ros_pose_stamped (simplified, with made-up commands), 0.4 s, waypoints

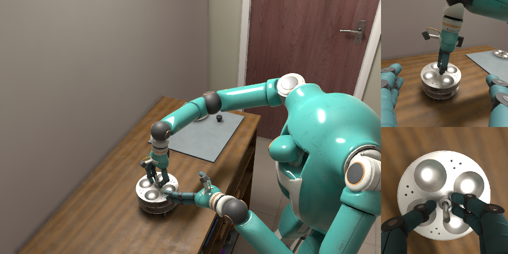R 577 -171 115, 14 4 -99, 51 -86 4, 22, tips 0 -21 145, 12 18 146, -12 18 147. L 487 -24 220, 47 -85 -25, -87 -49 1, 126, tips 0 75 145, 12 -74 147, -12 -74 147. Base. Camera 627 840 1091, -15 -80 -58, -98 20 -3
right_pose: {position: {x: 0.5771, y: -0.1711, z: 0.1151}, orientation: {x: 0.961, y: 0.266, z: 0.072, w: 0.001}}
right_gripper: {position: 0.0223}
right_thumb: {thumb_x: 0.0000, thumb_y: -0.0213, thumb_z: 0.1455}
right_index: {index_x: 0.0115, index_y: 0.0180, index_z: 0.1465}
right_middle: {middle_x: -0.0115, middle_y: 0.0182, middle_z: 0.1465}
left_pose: {position: {x: 0.4869, y: -0.0238, z: 0.2200}, orientation: {x: 0.683, y: -0.397, z: 0.528, w: 0.313}}
left_gripper: {position: 0.1261}
left_thumb: {thumb_x: 0.0000, thumb_y: 0.0751, thumb_z: 0.1455}
left_index: {index_x: 0.0115, index_y: -0.0741, index_z: 0.1465}
left_middle: {middle_x: -0.0115, middle_y: -0.0741, middle_z: 0.1465}
base: {forward: 0.0000, left: 0.0000, turn_left: 0.000}

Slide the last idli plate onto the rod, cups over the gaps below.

right_pose: {position: {x: 0.5476, y: -0.1908, z: 0.1450}, orientation: {x: 0.958, y: 0.261, z: 0.120, w: -0.022}}
right_gripper: {position: 0.0428}
right_thumb: {thumb_x: 0.0000, thumb_y: -0.0311, thumb_z: 0.1454}
right_index: {index_x: 0.0115, index_y: 0.0294, index_z: 0.1466}
right_middle: {middle_x: -0.0115, middle_y: 0.0294, middle_z: 0.1465}
left_pose: {position: {x: 0.4868, y: -0.0238, z: 0.2202}, orientation: {x: 0.682, y: -0.397, z: 0.528, w: 0.313}}
base: {forward: -0.0001, left: 0.0000, turn_left: 0.000}
